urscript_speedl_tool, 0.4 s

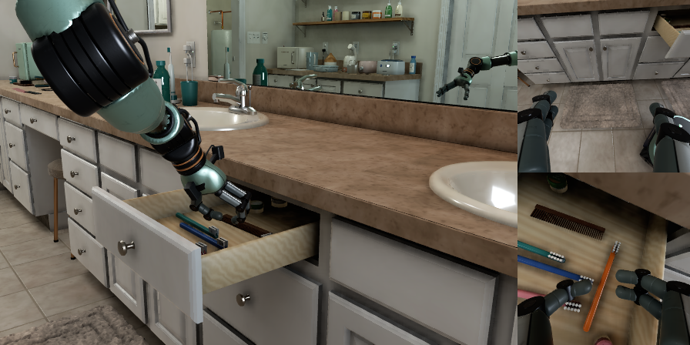R -57 335 928, 43 83 35, 83 -22 -51, 29, tips 0 -24 129, 12 23 130, -12 22 131. L -847 247 1129, 61 63 49, 57 8 -82, 126, tips 0 75 145, 12 -74 147, -12 -74 147. Camera 407, 0 25 97, 100 0 0

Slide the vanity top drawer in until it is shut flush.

speedl(in_tool([-0.093, -0.073, -0.200, 0.06, 0.06, -0.46]), a=5) # right
rq_move(196) # right
set_thumb([0.000, 0.000, 0.000]) # right
set_index([0.000, 0.000, 0.000]) # right
set_middle([0.000, 0.000, 0.000]) # right
speedl(in_tool([0.000, 0.000, 0.000, 0.00, 0.00, 0.00]), a=5) # left
rq_move(0) # left
set_thumb([0.000, 0.000, 0.000]) # left
set_index([0.000, 0.000, 0.000]) # left
set_middle([0.000, 0.000, 0.000]) # left
